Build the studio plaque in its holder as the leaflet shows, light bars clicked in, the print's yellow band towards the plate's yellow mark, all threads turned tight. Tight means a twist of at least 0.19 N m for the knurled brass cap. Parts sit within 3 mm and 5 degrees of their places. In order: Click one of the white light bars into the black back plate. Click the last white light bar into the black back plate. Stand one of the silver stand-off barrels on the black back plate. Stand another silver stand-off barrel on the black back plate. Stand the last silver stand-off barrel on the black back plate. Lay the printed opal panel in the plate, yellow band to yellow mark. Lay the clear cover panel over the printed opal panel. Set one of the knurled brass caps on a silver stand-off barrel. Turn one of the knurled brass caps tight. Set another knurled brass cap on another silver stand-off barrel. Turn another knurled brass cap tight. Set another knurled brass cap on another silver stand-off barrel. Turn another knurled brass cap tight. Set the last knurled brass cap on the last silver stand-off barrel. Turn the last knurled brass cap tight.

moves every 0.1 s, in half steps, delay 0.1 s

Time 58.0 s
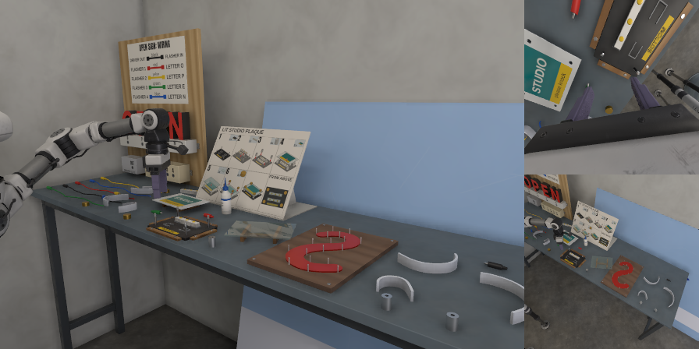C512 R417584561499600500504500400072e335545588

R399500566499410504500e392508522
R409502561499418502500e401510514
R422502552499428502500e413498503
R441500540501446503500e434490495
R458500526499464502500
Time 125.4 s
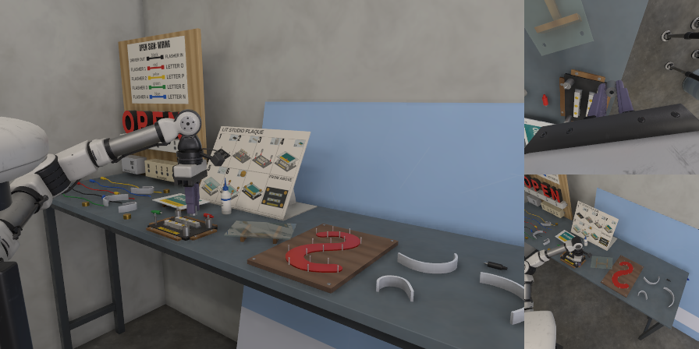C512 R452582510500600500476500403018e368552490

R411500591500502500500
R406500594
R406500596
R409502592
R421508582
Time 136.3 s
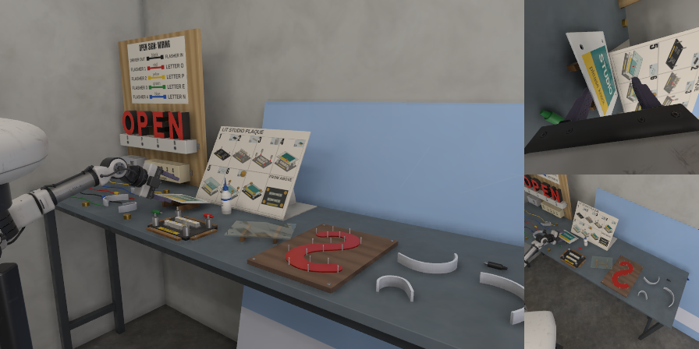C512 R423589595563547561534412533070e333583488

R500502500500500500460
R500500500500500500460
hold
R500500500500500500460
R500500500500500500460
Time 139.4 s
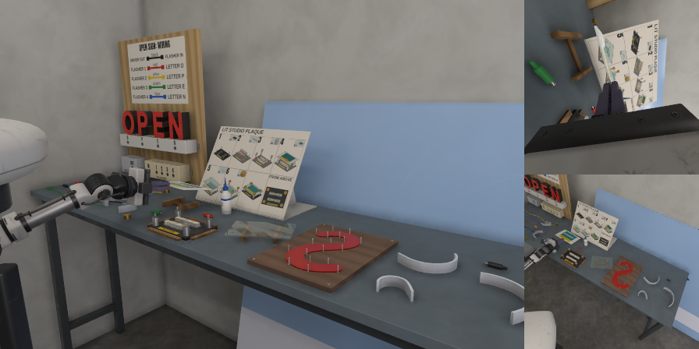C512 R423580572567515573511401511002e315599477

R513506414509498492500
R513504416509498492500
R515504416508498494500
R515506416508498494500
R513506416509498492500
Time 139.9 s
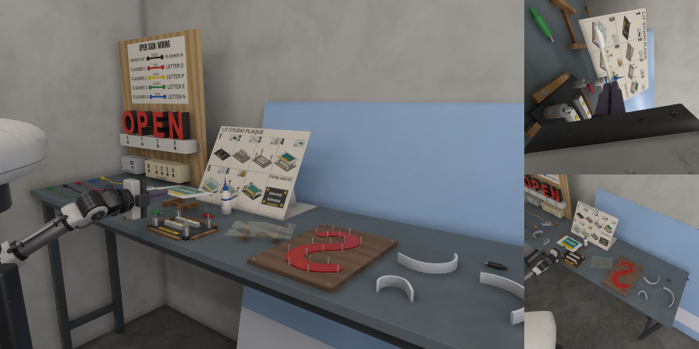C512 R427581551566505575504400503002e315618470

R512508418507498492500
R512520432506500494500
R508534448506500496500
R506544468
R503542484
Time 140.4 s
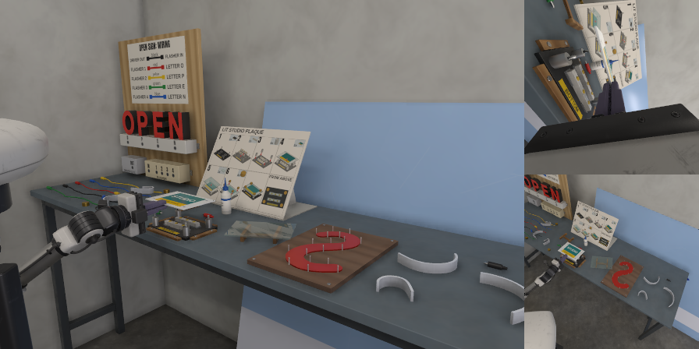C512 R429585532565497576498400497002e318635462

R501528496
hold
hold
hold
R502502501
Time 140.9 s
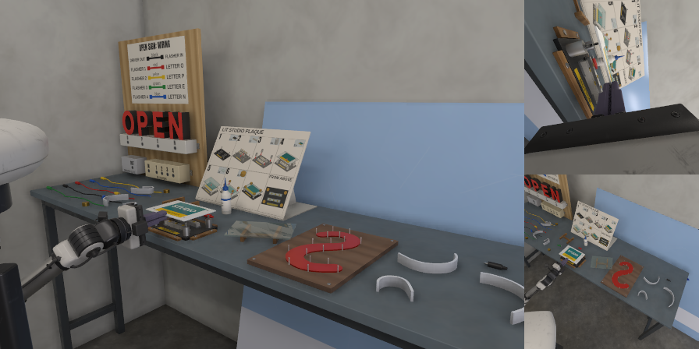C512 R429590530565497576498400497002e319640457

R502506501501498498500
R504510499
R503510499
R502510501
R499510502
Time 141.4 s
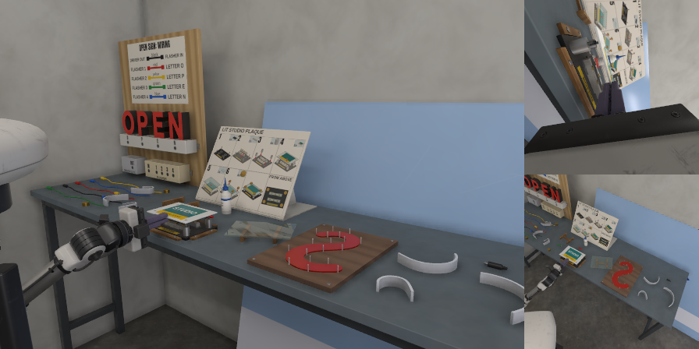C512 R430592530564496576497400497002e320642456

R500512500
R500512500
R500512500
R500510500
R500508500
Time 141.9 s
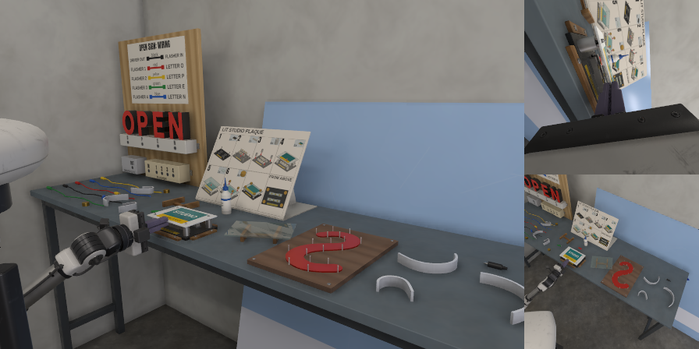C512 R430595530564496576498400497002e320644454

R500506500
hold
hold
hold
R497502501
R497504501501502503500
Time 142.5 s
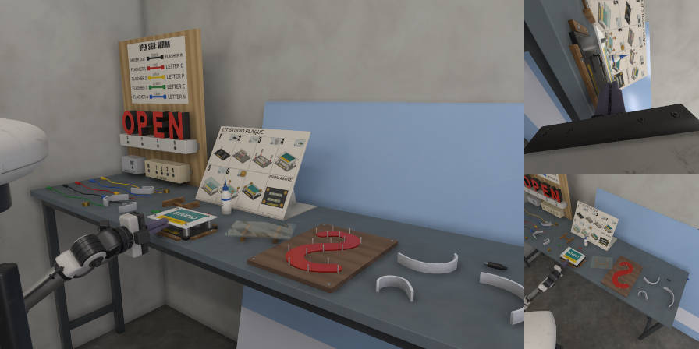C512 R430596530564496576497400497002e321645453

hold
hold
hold
R502502501497500501500
hold
R503502499
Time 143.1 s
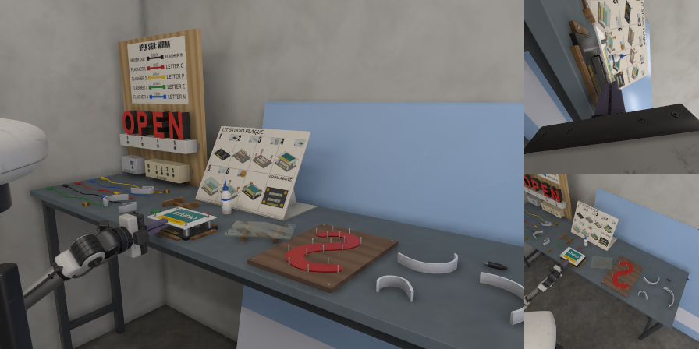C512 R430596530565496576498400497002e320645453

R503504499499500502500
hold
hold
R503504499497502501500
R503502499
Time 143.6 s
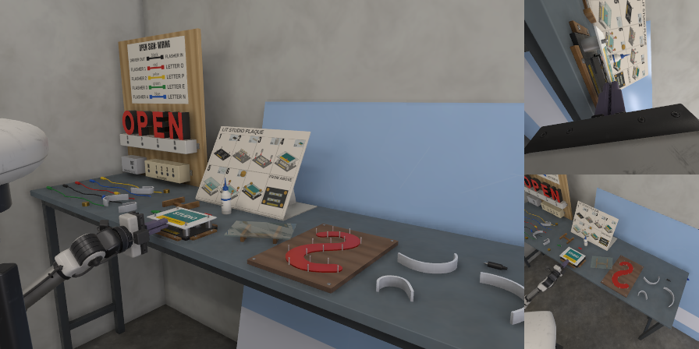C512 R430596530565497576498400497002e320644453

R503504499497502501500
hold
R503506499
hold
hold
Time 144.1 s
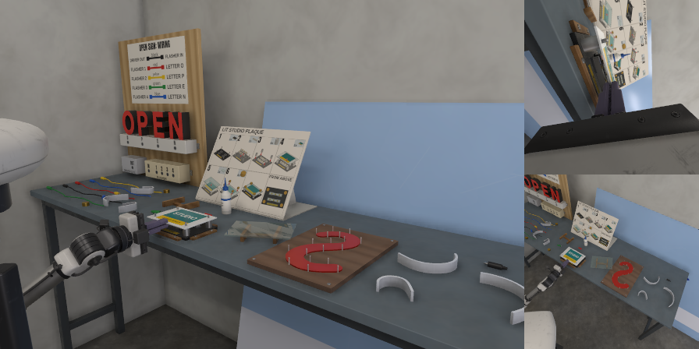C512 R430596530565497576498400498002e319644454

R500500500500500500500
hold
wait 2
R500500500500500500511
hold
hold
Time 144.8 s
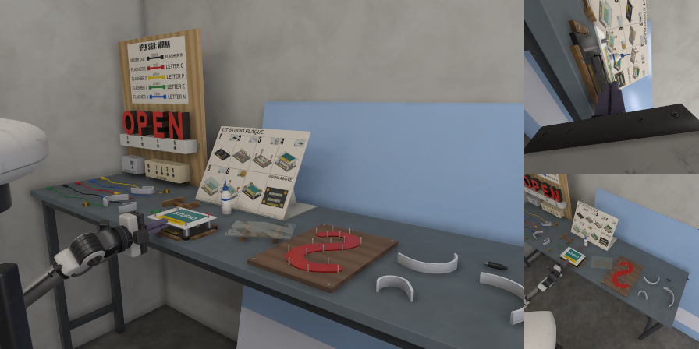C512 R430596530565497576498400498002e319644454

hold
hold
hold
R490504484497502501500
R478502472
R472486470494494504500
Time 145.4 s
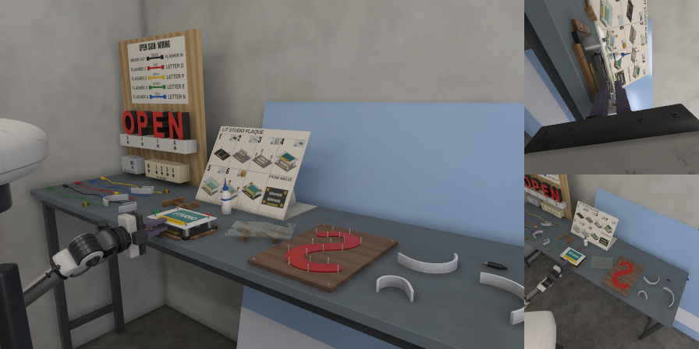C512 R428597528566498575499400499013e318643453

R476464477489486507500
R485438487480476510500
R491420495475468513540
R515416494474466515540
R538426487477468513540
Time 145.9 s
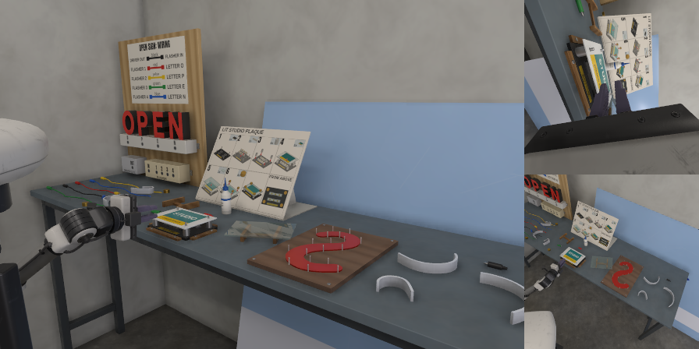C512 R424584525551514585505401514013e319632465

R571452477482474509540
R594478470488482505540
R607496468492488504540e629434561
R610502466492490504540e631442545
R610502466492492504540e629450531
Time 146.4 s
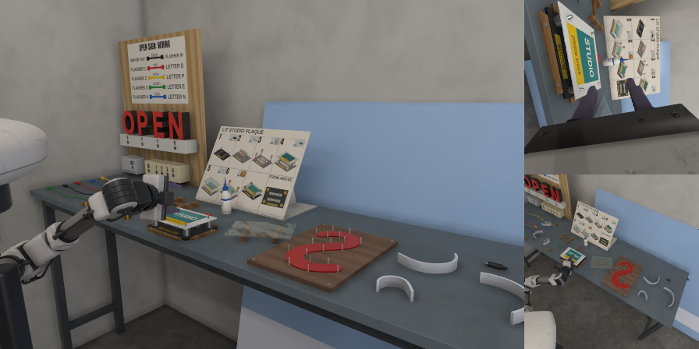C512 R444576518535528589508404527053e346607490

R610502466495492503540
R610502466495492503526
R610502466494492504500
R608500466492492504500
R605502467493492502500e616460479
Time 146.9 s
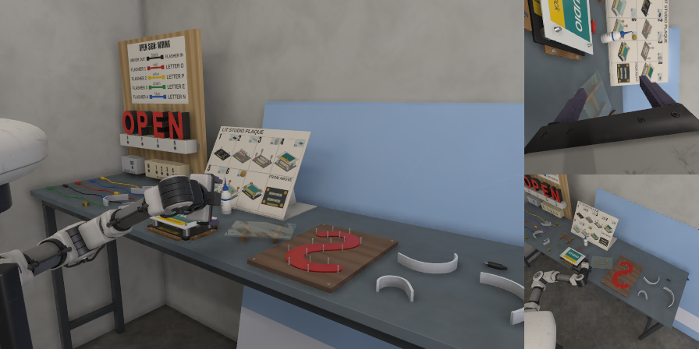C512 R472576509527534590509406533095e380596494

R598510471495492503500e593460478
R583518479495494503500e577472477
R558532489e548498482
R536544499497498501500e524516491
R517544506
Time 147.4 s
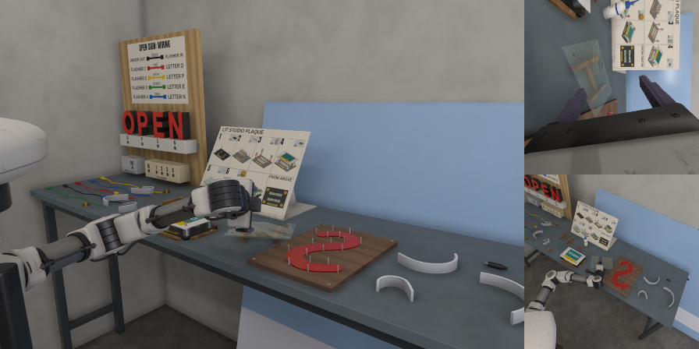C512 R492581504521539590509408538095e403589489

R508544507
R502524507
hold
hold
hold
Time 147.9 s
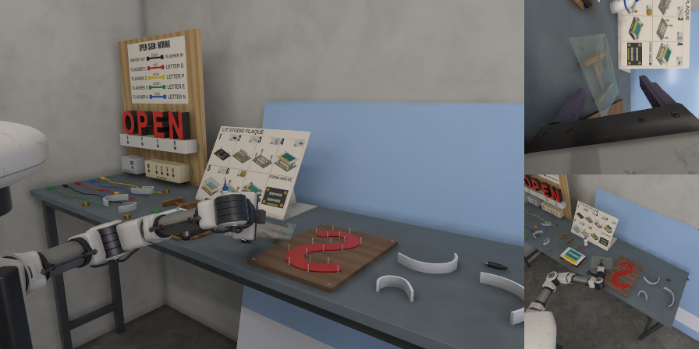C512 R494588505521539590509408538095e403593489

R503508505
R506518513501502498500
R508518521
R508512526
R507504525
R505502523
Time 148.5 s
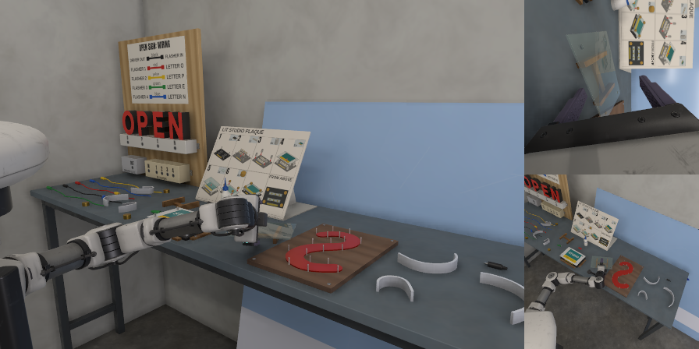C512 R495591508522539590508408538095e402595489

R503500516
hold
hold
hold
R500500500500500500460
R500500500500500500460
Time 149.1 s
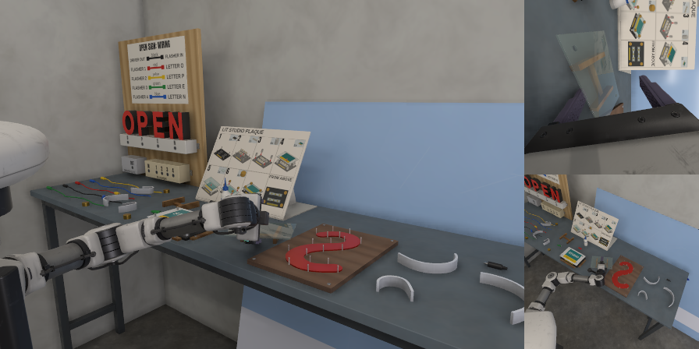C512 R496591511522539590509408538095e401595489

R500500500500500500460
hold
R500500500500500500460
R500500500500500500460
R500500500500500500460
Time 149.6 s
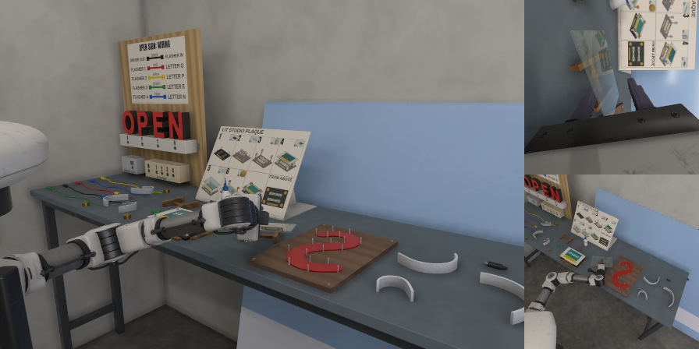C512 R496591511522539590509408538056e401595489

R500500500500500500460
R500500500500500500460
R500500500500500500460
R500500500500500500470
hold
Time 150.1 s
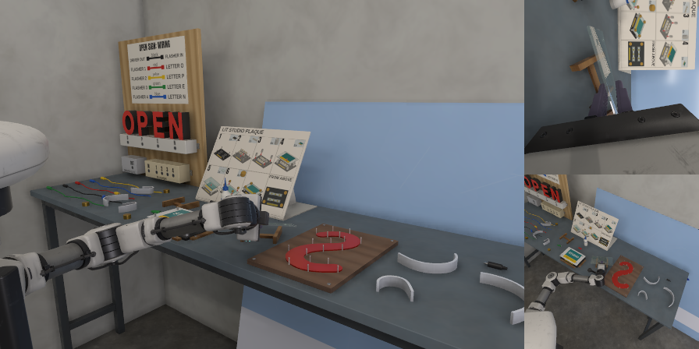C512 R496591511522539590509408538009e401595489

hold
hold
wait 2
R500478494505512497500
R498458487513526494500
R481448487515534492500
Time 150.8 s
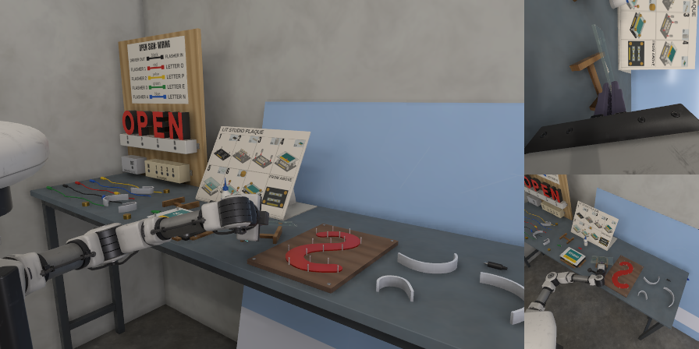C512 R497590511524538589509407537003e401595489

R461454498515532492500
R437468513513526494500e389510523
R420484526508518496500e383514517
R409494534505512497500e382518508
R409496535505510497500
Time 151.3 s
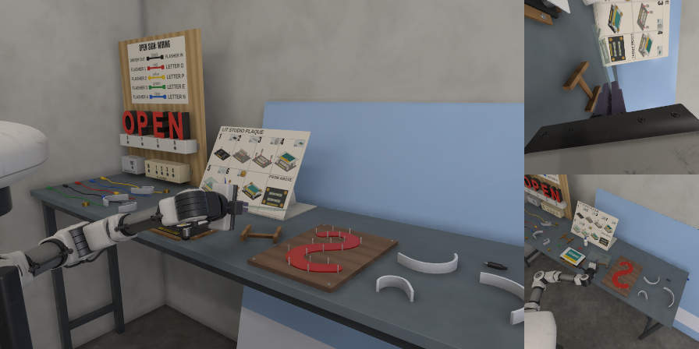C512 R485581512547526584511404524003e377596495

R409496535505510497500
R409496535505510497500
R409496534505510497500
R409496534505510497500e385524465
R409496534505510497500
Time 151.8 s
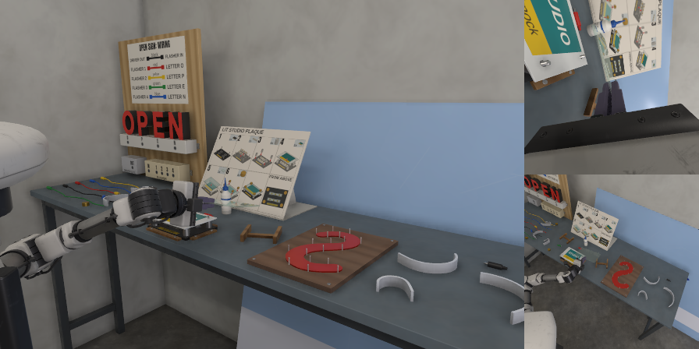C512 R462580521555522580511402519003e348604491

R407496533505510497500
R409498534505510497500
R414500533505510497500
R430512528505508497500
R450528519503506499500
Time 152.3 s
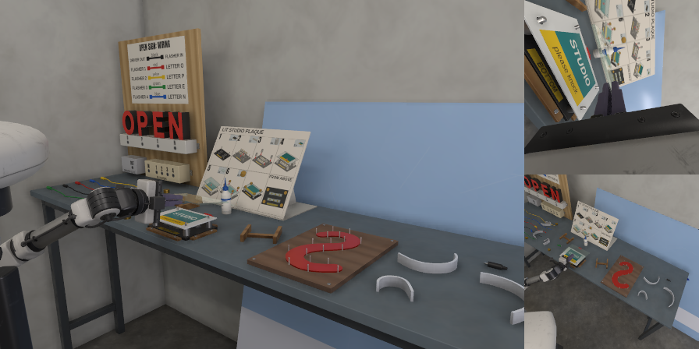C512 R439579530563517576511402514003e321611478

R474540510
R488540505
R497526501503500499500
hold
R500500500500500500500
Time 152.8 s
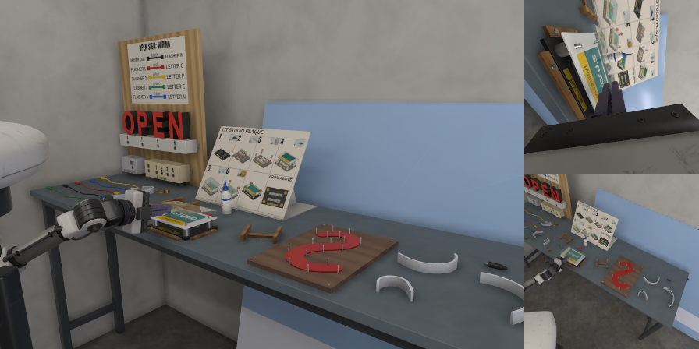C512 R432587532565516574510401512003e314619470

hold
hold
hold
R500502500
R499506502503502499500
R499510502
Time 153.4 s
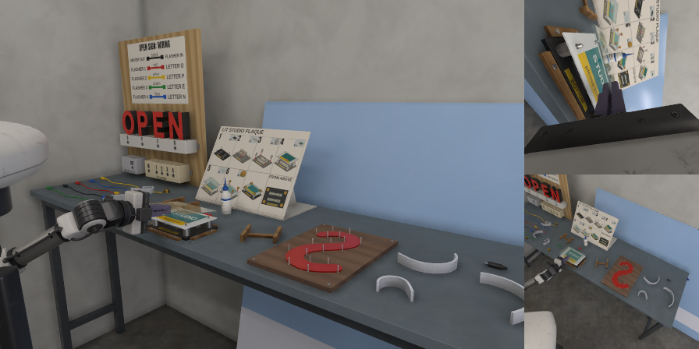C512 R432587532565516574510401512003e314619470

R497510501
R498510499
R500508500
R500510500
R500508500
